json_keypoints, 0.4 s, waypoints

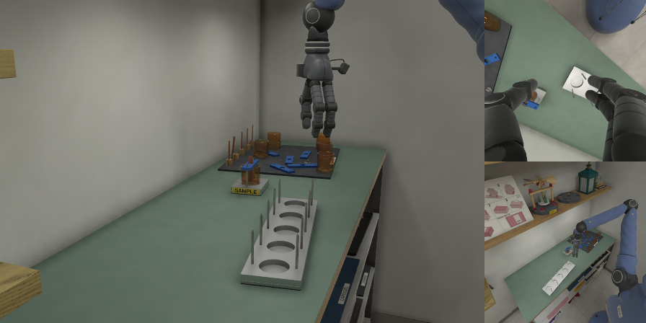R 367 -616 207, 1 1 -100, 30 95 2, 90, tips 0 -62 177, 15 51 178, -15 51 178. Base. Camera 1081 323 415, -46 -85 -25, -88 47 0
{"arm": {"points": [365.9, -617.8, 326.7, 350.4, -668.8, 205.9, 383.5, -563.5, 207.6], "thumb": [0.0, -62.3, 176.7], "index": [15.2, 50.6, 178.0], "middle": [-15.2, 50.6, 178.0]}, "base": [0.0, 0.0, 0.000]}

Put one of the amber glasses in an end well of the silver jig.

{"arm": {"points": [296.9, -687.4, 296.9, 277.0, -726.8, 176.8, 316.5, -646.9, 177.1], "thumb": [0.0, -46.6, 176.7], "index": [15.2, 43.4, 178.0], "middle": [-15.2, 43.4, 178.0]}}
